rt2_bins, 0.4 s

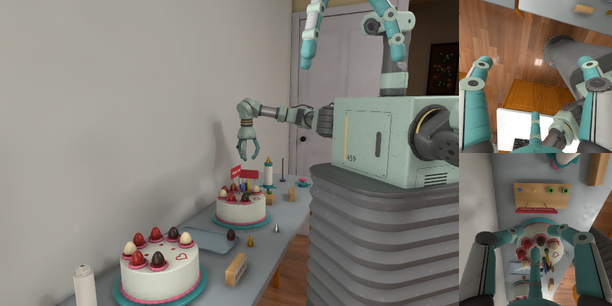R 161 -712 239, 0 0 -100, -42 91 0, 46, tips 0 -31 147, 27 16 146, -27 15 146. L 381 244 582, 0 0 -100, 0 -100 0, 142, tips 0 82 147, 71 -41 147, -71 -41 147. Base. Camera 667 632 522, -29 -94 -18, -95 30 -2

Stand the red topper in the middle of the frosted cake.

0 119 119 104 127 127 126 173 128 128 128 128 128 128 128 128 128 128 128 128 128 128 128 0 128 128 128 128 128 128 128 128 128 128 128 128
